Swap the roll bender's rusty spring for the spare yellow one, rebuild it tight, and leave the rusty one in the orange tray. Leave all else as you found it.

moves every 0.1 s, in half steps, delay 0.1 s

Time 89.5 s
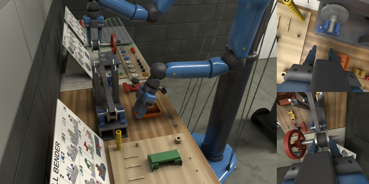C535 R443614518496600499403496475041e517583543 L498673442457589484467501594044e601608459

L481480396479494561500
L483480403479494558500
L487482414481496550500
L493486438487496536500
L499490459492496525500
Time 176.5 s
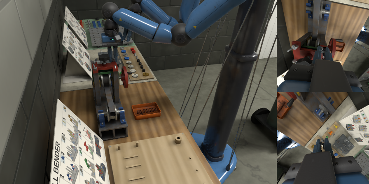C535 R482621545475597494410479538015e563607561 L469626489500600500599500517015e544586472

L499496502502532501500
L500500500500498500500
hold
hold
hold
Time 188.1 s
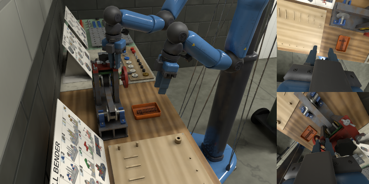C535 R473626473500600501407500537016e532586524 L521627427480598495475500597040e598608457

hold
hold
hold
R500498503501524498500
R500498503501548498500
R500498503500556500500
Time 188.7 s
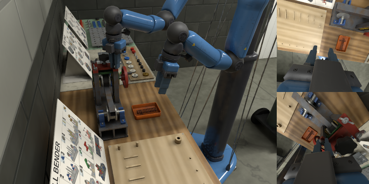C535 R473626473500600500412500548015e532586524 L521627427480598495475500597040e598608457

R500498503500556500500
R502498501500556500500
R502498501500556500500
R502498501500542500500
R502498501500528500500
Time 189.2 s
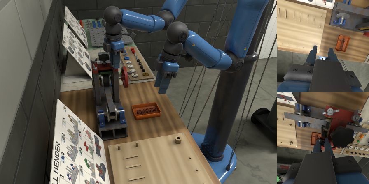C535 R473626473500600501445499583015e532586524 L521627427480598495475500597040e598608457

R502498501500524500500
R502498501500496500500
hold
hold
R500498500500500500500
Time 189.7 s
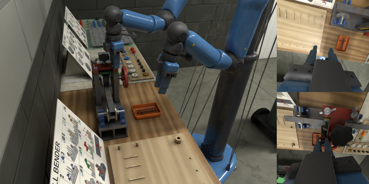C535 R473626473500600501448499586015e532586524 L521627427480598495475500597040e598608457

hold
R500498500500500500511
hold
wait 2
R502498501
R502486501
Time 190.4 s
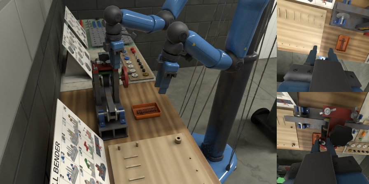C535 R473626473500600501448499586026e532586524 L521627427480598495475500597040e598608457

R503470503499500502500
R511460512492500509500
R525460529486498517500
R545474558483498520500
R561494582483498520500
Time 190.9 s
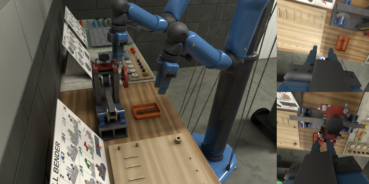C535 R477617477491599493448501585026e536590528 L521627427480598495475500597040e598608457

R559504599488500516500
R544508607495506512514
R525516612499512507500
R511520615503516503500
R503520616506516500500
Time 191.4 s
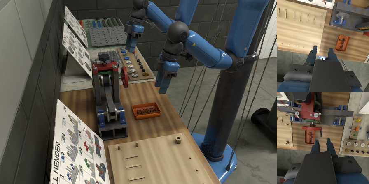C535 R489619506478597486452501588026e556605549 L521627428480598495475500597040e598608457

R500520619504518498500
R500520619505520497500
R500520619504518495500
R500518613504516495500
R502518602504516495500
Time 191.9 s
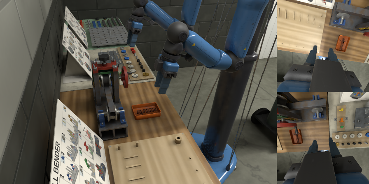C535 R489624538479597493468500595040e567608560 L521627428480598495475500597040e598608457

R501514575501512496500
R499508547501508498500
R500504521
R500500506501502498500
hold
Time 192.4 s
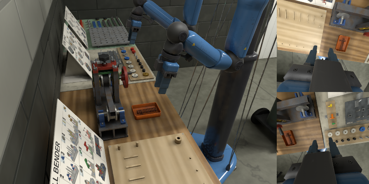C535 R489627553480598495475500597040e570608563 L521627427480598495475500597040e598608457

hold
hold
hold
hold
hold
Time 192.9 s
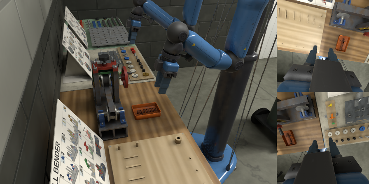C535 R489626553481598495476500597040e569608563 L521627427480598495475500597040e598608457

hold
hold
hold
hold
hold
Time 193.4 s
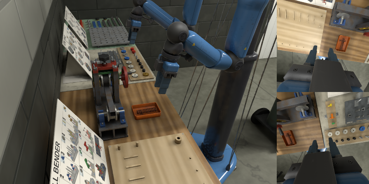C535 R489626553481598495476500597040e569608563 L521627427480598495475500597040e598608457

done
